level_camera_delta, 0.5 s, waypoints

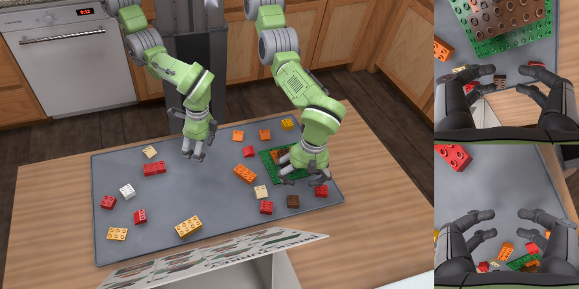R -48 753 617, 1 100 0, 36 0 93, 34, tips 18 -25 130, 18 25 131, -18 25 131, -18 -25 130. L 227 748 507, 0 100 2, 100 0 -5, 34, tips 18 25 130, 18 -25 131, -18 -25 131, -18 24 131. Base. Camera 806, 0 76 65, 100 0 0

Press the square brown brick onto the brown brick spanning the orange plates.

R365512513501537501499t500500500i500500500m500501500r500500500 L482523475498500500500t500500500i500500500m500500500r500500500 B500500500
